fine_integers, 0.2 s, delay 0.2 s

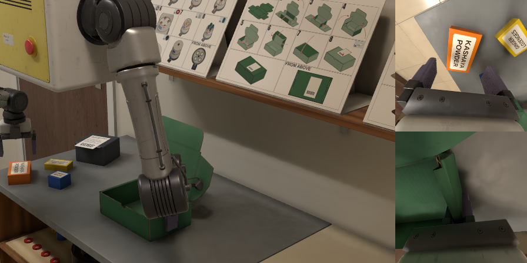R 254 -114 30, 2 0 -100, 1 -100 0, 8. L 130 510 99, 0 0 -100, 87 -49 0, 94. Base. Camera -735 -1294 855, 64 69 -34, 74 -68 1
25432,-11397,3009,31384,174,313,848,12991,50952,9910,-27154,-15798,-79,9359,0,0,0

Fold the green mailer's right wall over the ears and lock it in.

25443,-11373,1319,31388,179,308,2353,12998,50962,9910,-27167,-15785,-93,9400,-2,0,-1
